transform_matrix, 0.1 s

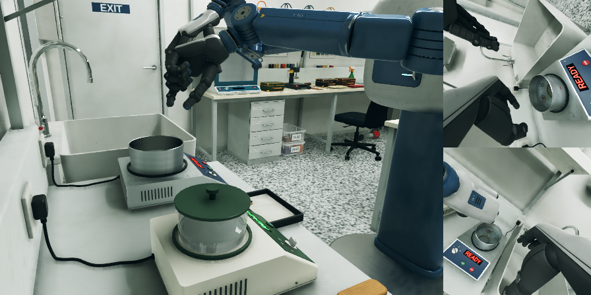R 775 -307 356, 0 0 -100, 100 0 0, 136, tips 21 -15 175, 30 148 177, 6 149 178, -18 150 173, -40 147 146. L 905 -97 283, 58 31 -75, -45 89 2, 24, tips 21 -35 176, 22 -98 178, 9 -62 105, -14 -57 94, -30 -55 84. Camera 1163 706 424, -41 -86 -31, -90 43 2
right matrix: 0.000 1.000 -0.003 0.775 1.000 0.000 0.001 -0.307 0.001 -0.003 -1.000 0.356; gripper: 0.136; thumb: 0.021 -0.015 0.175; index: 0.030 0.148 0.177; middle: 0.006 0.149 0.178; ring: -0.018 0.150 0.173; little: -0.040 0.147 0.146
left matrix: -0.679 -0.453 0.579 0.905 -0.331 0.892 0.309 -0.097 -0.656 0.018 -0.755 0.283; gripper: 0.024; thumb: 0.021 -0.035 0.176; index: 0.022 -0.098 0.178; middle: 0.009 -0.062 0.105; ring: -0.014 -0.057 0.094; little: -0.030 -0.055 0.084

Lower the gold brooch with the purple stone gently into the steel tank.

done
